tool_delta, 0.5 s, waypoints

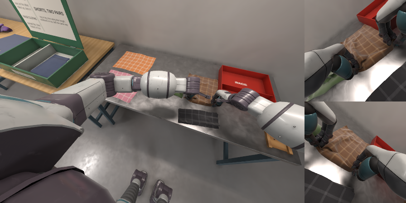R 433 646 389, -1 100 -4, 21 4 98, 0, tips 22 52 152, 32 70 155, 6 65 152. L 262 647 449, -1 100 -4, -41 -4 -91, 0, tips 22 -54 150, 32 -69 154, 6 -65 152. Base. Head 24 57. Camera 671, 0 84 54, 100 0 0

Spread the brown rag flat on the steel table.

R500496505497500499512t499488502i498503500m499510503 L499505507504500507515t499514504i498494500m500490503 E500500
